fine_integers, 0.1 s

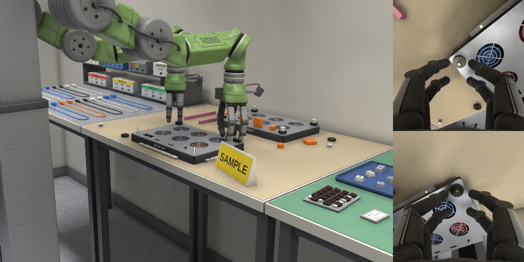R 449 -189 52, -3 -1 -100, -44 -90 2, 34, tips 18 -25 147, 18 25 147, -18 22 146, -18 -22 146. L 456 82 53, -1 3 -100, -64 -77 -2, 31, tips 18 24 147, 18 -23 147, -18 -24 147, -18 24 146. Base. Camera -424 -1016 382, 64 72 -26, 75 -66 1
44909,-18893,5229,30469,-6987,-466,3380,1828,-2467,14710,1842,2513,14710,-1842,2216,14633,-1842,-2160,14608,45598,8205,5299,-29233,10655,276,3093,1813,2374,14701,1842,-2319,14677,-1842,-2387,14651,-1842,2360,14648,0,0,0

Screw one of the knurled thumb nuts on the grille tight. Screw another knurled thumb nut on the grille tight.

44915,-18866,5230,30475,-6962,-452,3126,1828,-2294,14684,1842,2394,14639,-1842,2338,14659,-1842,-2306,14634,45598,8195,5300,-29228,10657,280,3070,1809,2355,14698,1842,-2365,14682,-1842,-2420,14650,-1842,2363,14654,-4,-3,-1
